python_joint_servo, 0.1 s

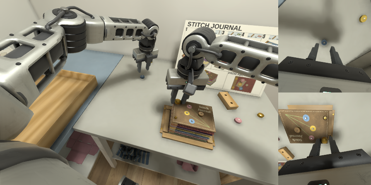R joints 88 9 -88 86 -92 91 -126, 432 28 104, 0 0 -100, -39 92 0, 29. L joints 93 25 -108 56 -88 76 82, 608 243 66, 12 13 -98, 78 -63 1, 38. Torso joints 344. Base. Head 25 46. Camera 113 34 438, 63 30 -72, 43 -90 0
right.servo_j([1.536, 0.154, -1.543, 1.494, -1.605, 1.590, -2.207])
right.gripper.move(0.029)
left.servo_j([1.628, 0.444, -1.887, 0.974, -1.540, 1.326, 1.435])
left.gripper.move(0.038)
torso.move(0.344)
base.move(0.000, 0.000, 0.000)
head.move(0.440, 0.801)

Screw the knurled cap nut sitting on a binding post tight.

right.servo_j([1.539, 0.153, -1.548, 1.492, -1.601, 1.587, -2.599])
